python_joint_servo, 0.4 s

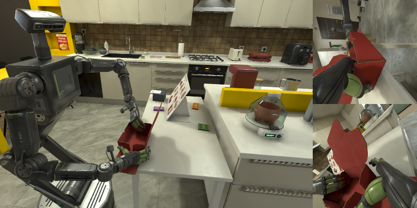R joints 7 22 -14 81 107 -46 -6, 474 -91 784, -7 98 -19, 100 7 -2, 96, tips 17 -35 110, 21 127 109, 4 130 109, -13 131 104, -30 125 83. L joints 82 46 -126 103 -54 -8 73, 490 114 775, 69 -13 -71, 17 99 -2, 22, tips 15 -29 124, 21 -65 125, 4 -66 125, -12 -66 121, -27 -68 109. Torso joints 394. Base. Camera 630 -803 1394, -5 90 -43, 100 7 2
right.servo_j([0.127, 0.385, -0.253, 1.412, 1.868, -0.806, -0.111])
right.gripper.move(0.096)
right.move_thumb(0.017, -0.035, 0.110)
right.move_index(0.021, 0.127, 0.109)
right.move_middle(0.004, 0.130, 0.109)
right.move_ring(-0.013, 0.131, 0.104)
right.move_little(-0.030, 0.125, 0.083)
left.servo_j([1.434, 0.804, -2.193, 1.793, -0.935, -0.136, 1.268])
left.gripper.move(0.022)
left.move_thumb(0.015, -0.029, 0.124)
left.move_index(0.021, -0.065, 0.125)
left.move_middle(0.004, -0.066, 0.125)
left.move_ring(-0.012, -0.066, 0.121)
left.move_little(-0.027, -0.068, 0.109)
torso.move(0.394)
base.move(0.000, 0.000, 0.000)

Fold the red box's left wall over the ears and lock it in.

right.servo_j([0.122, 0.410, -0.219, 1.409, 1.901, -0.835, -0.092])
right.move_thumb(0.015, -0.037, 0.106)
right.move_index(0.021, 0.130, 0.107)
right.move_middle(0.004, 0.131, 0.108)
right.move_little(-0.032, 0.127, 0.081)
left.servo_j([1.282, 0.859, -1.999, 1.772, -1.033, -0.055, 1.291])
left.gripper.move(0.019)
left.move_thumb(0.014, -0.029, 0.124)
left.move_index(0.021, -0.064, 0.125)
left.move_middle(0.004, -0.061, 0.125)
left.move_ring(-0.012, -0.062, 0.121)
left.move_little(-0.027, -0.063, 0.109)
